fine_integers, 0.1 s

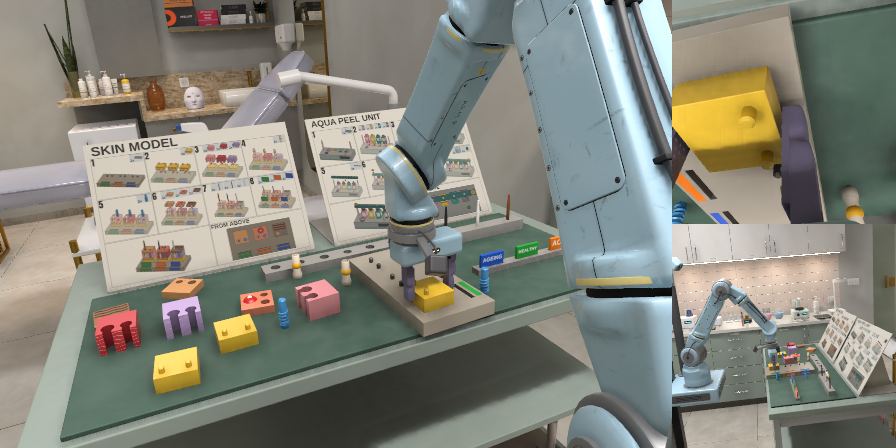R 494 -42 57, 0 0 -100, -7 100 0, 60. Camera -77 265 409, 89 -30 -34, -34 -94 -7
49410,-4223,5678,1096,-31395,32,6039

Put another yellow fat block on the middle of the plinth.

49385,-4276,8934,1089,-31399,32,6039
